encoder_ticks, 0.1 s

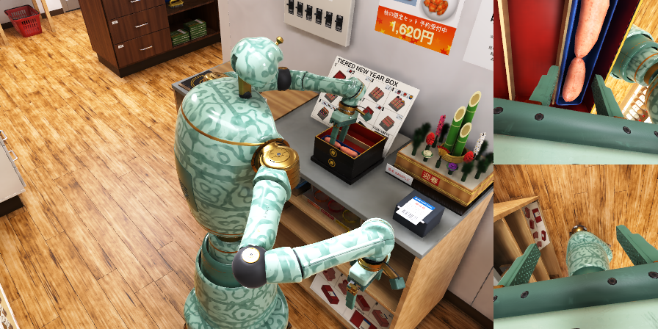R joints 105 135 -93 128 -130 114 -154, 165 -548 159, 1 0 -100, -94 -34 -1, 110. L joints 85 17 -77 79 134 -125 31, 493 61 126, -26 -7 -96, -93 -27 27, 49. Torso joints 291. Base. Camera -333 -994 1112, 29 71 -65, 91 -41 -4
3246,3579,995,3501,570,3349,291,110,3017,2246,1177,2948,3575,629,2402,49,291,0,0,2048

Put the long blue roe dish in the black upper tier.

3245,3580,995,3501,570,3349,291,110,3023,2203,1175,2895,3570,632,2394,49,291,0,0,2048
